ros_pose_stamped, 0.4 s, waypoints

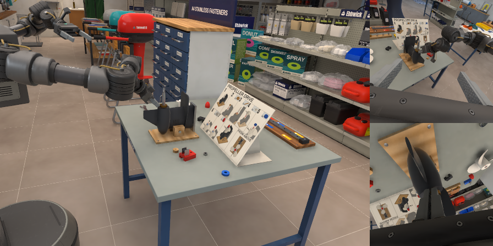R 670 -279 189, 69 -5 -72, 29 93 21, 2. L 443 57 469, 41 -84 -36, -89 -46 6, 110. Base. Camera -63 -1344 676, 60 69 -41, 77 -64 6
right_pose: {position: {x: 0.6699, y: -0.2786, z: 0.1888}, orientation: {x: 0.176, y: 0.912, z: 0.043, w: 0.369}}
right_gripper: {position: 0.0024}
left_pose: {position: {x: 0.4434, y: 0.0573, z: 0.4688}, orientation: {x: 0.713, y: -0.413, z: 0.472, w: 0.314}}
left_gripper: {position: 0.1100}
base: {forward: 0.0000, left: 0.0000, turn_left: 0.000}

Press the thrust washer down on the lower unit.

right_pose: {position: {x: 0.6800, y: -0.2816, z: 0.1887}, orientation: {x: 0.169, y: 0.912, z: 0.044, w: 0.371}}
right_gripper: {position: 0.0000}
left_pose: {position: {x: 0.4430, y: 0.0571, z: 0.4691}, orientation: {x: 0.712, y: -0.413, z: 0.472, w: 0.315}}
